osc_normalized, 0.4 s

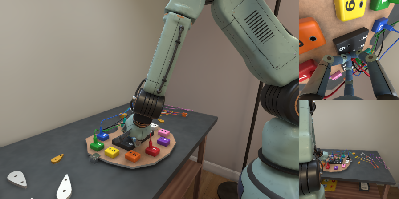R 423 86 812, 53 -39 -75, 60 -45 66, 1, tips 0 -2 141, 10 5 145, -10 5 145. Base. Camera 34 569 1143, 53 -80 -27, -83 -56 3

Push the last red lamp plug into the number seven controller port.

[-0.002, 0.001, 0.056, 0.000, 0.000, 0.000, 0.99, 0.000, -0.157, 0.081, 0.176, 0.104, 0.132, -0.182, 0.105, 0.133, 0.000, 0.000, 0.000]
